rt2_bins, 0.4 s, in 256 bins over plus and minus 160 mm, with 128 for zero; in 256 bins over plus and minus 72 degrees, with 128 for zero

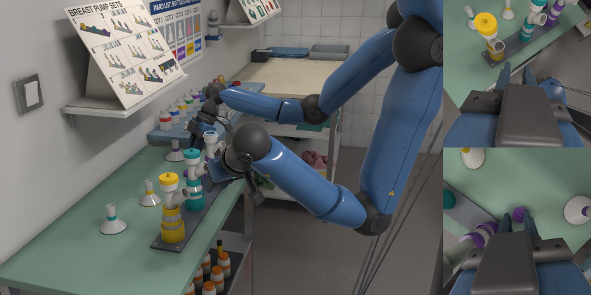R 703 -125 892, 32 33 -89, 71 -70 0, 28. L 489 251 1005, 50 -50 -71, -71 -71 0, 28. Base. Camera 190 1126 1485, 28 -88 -39, -95 -30 -2

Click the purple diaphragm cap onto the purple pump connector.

0 131 132 120 128 129 128 179 128 128 127 128 128 128 178 128 128 128
